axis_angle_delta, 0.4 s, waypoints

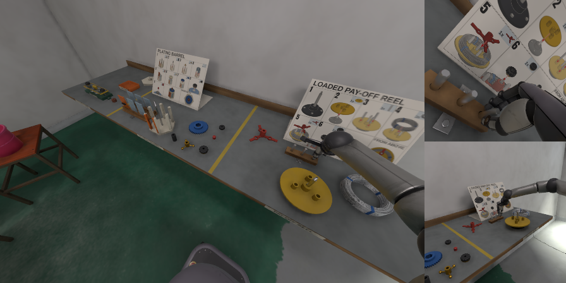R 675 -154 43, 0 0 -100, 96 -26 0, 7, tips 12 27 105, 20 47 106, 5 46 106, -8 34 55. Base. Head 32 48. Camera 119 40 549, 57 35 -74, 52 -85 0

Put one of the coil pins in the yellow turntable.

position: -2.2 -0.2 4.9; rotation: 0.53 0.85 -0.02 0.4; gripper: 0.0; thumb: 0.1 1.2 -0.3; index: -0.1 -0.6 -0.2; middle: -0.1 -0.3 -0.2; ring: 0.0 0.0 -0.3
base: 0.0 0.0 0.0
